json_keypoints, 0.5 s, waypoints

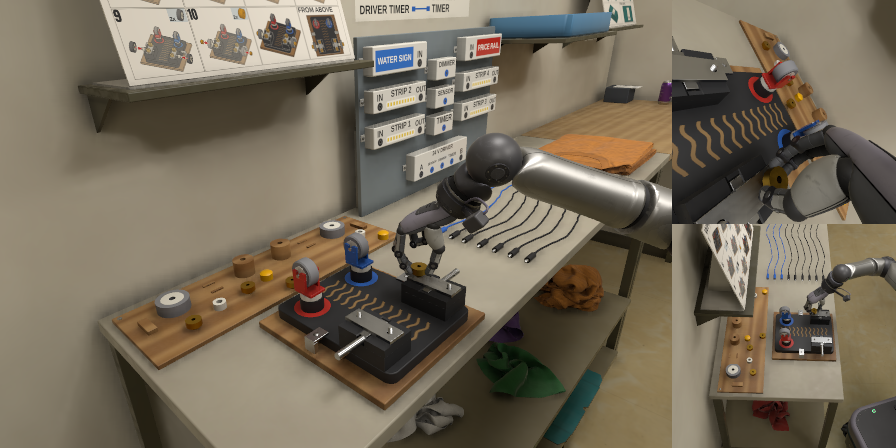R 400 -351 78, -2 -3 -100, 100 -5 -2, 17, tips 13 24 104, 20 53 105, 5 55 105, -8 36 47. Base. Camera 247 249 426, 40 -82 -40, -91 -42 -5
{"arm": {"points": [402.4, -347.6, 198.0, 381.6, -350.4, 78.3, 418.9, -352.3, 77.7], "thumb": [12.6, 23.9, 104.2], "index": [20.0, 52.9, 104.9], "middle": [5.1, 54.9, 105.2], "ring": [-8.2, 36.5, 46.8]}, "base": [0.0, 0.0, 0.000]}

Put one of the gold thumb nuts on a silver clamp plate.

{"arm": {"points": [406.2, -350.8, 198.3, 398.7, -341.8, 78.4, 406.9, -362.5, 78.4], "thumb": [15.0, 36.2, 100.6], "index": [19.3, 48.8, 103.8], "middle": [4.9, 47.5, 102.7], "ring": [-8.2, 36.5, 46.9]}, "base": [0.2, 0.0, 0.000]}
